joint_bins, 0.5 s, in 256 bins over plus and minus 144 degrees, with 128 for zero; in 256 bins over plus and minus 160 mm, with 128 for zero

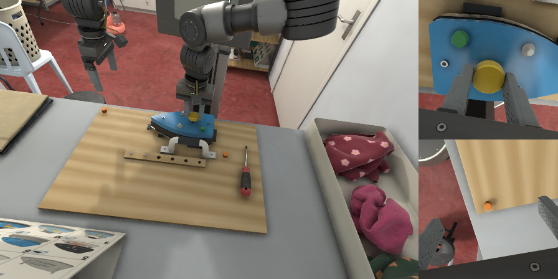R joints 122 37 -125 137 -62 7 -93, 390 -260 964, 0 0 -100, 99 11 0, 110. L joints 101 2 -110 115 -68 2 21, 399 35 885, 0 1 -100, 0 -100 -1, 35. Torso joints 713. Camera 917 126 1367, -66 -3 -75, -17 98 11

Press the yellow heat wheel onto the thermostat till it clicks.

128 128 128 128 128 128 128 255 128 128 128 128 128 128 128 55 128
